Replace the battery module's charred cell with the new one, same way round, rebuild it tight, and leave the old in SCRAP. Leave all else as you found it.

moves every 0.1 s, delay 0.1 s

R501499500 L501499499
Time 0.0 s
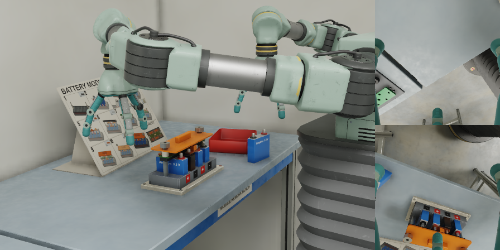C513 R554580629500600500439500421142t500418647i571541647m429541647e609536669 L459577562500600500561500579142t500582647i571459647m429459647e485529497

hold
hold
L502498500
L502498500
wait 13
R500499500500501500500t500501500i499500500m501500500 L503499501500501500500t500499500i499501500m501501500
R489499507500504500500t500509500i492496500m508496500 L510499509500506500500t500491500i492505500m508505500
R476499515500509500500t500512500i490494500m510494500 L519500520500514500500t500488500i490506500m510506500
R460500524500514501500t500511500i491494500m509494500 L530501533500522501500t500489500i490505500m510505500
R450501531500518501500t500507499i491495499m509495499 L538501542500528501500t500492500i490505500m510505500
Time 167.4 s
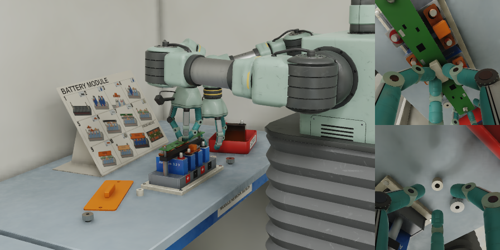C513 R518618677500600499598500483040t500472646i524515647m475514647e587541674 L496601637492600505413491549009t500516645i507492643m493492643e488540564

L500504498
L500504498
L500505498
L501505499
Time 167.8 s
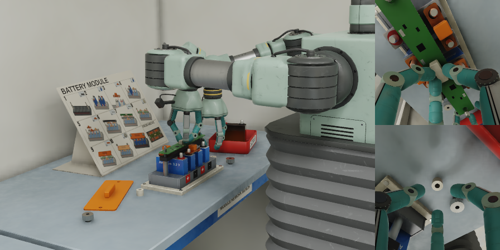C513 R518618677500600499598500483040t500472646i524515647m475514647e587541674 L496603637492600505413490549009t500516645i507492643m493492643e488541564

L501505499
L501504498
L500503498
hold
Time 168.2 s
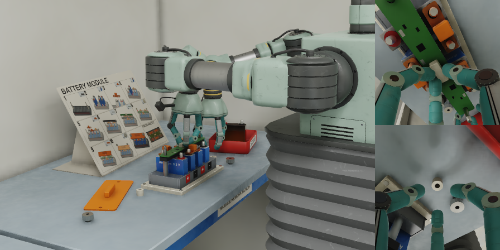C513 R518618677500600499598500483040t500472646i524515647m475514647e587541674 L496605637492600505413490549008t500516645i507492643m493492643e488543564

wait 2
L501499498t500495498i498503498m503503498
Lt500499500i499500500m501500500
Lt500502500i501499500m499499500
Lt500503500i503499500m497499500
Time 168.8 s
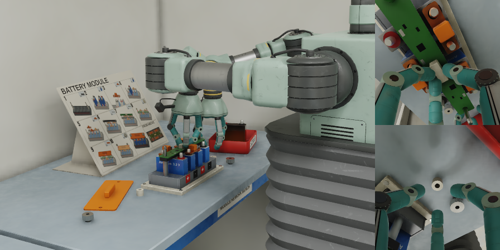C513 R518618677500600499598500483040t500472646i524515647m475514647e587541674 L496606637492600505413490549010t500517646i508492643m493492643e488543564

Lt500504500i504498500m496498500
Lt500507500i510495501m491496501
Li513494503m490497502
Li514495503m489497503
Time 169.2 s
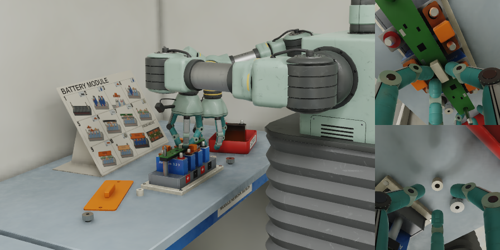C513 R518618677500600499598500483040t500472646i524515647m475514647e587541674 L496606637492600505413491549022t500523646i514490643m487489643e488543564

Li512496503m490497503
Lt500501501i510497503m491497503
Li508497503m492498503
hold
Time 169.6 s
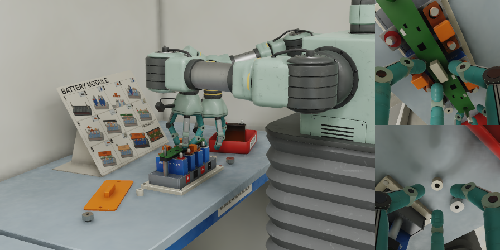C513 R518617677500600499598500483040t500472646i524515647m475514647e587541674 L496605637492600505413490549037t500526646i525486646m478487646e488543564

Lt500499500i503499501m498499501
Lt500495498i494503498m506503498
L500497499t500492497i489506496m511506496
L500490498t500495498i492504497m508504497
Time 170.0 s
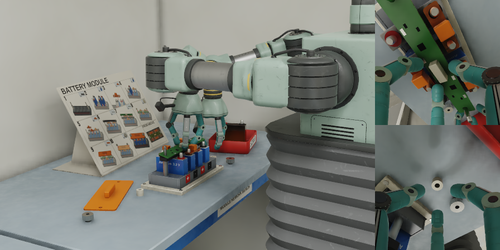C513 R518617677500600499598500483040t500472646i524515647m475514647e587541674 L496605637492600505413491549034t500523646i524487646m479488646e488543564

L497481495t500505502i501499502m496498502
L492475489500502500500i504497503m493496503
L482474479499505499500
L472475468499508498500
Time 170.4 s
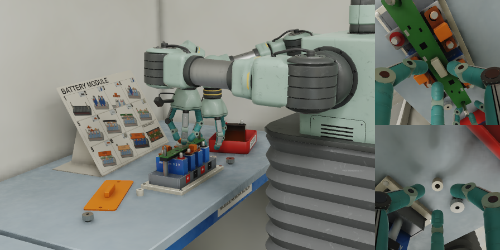C513 R518618677500600499599500483040t500472646i524515647m475514647e587541674 L493598634492600505414491551035t500526647i522487647m478488647e486537561

L462481457498511497500
L457488452498512497500
L456499451498513497500e477502458
L458510453498513497500
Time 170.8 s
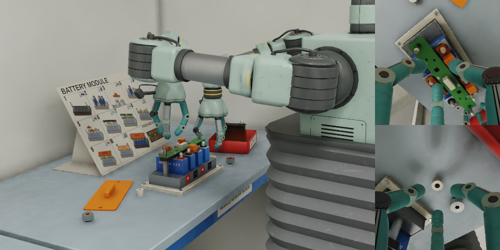C513 R518617677500600499599500483040t500472646i524515647m475514647e587541674 L479593618496600503422495563036t500526647i522487647m478487647e476534546

L463525457497513497500
L468537463497513497500
L478544473497511498500
L486544483499507499500
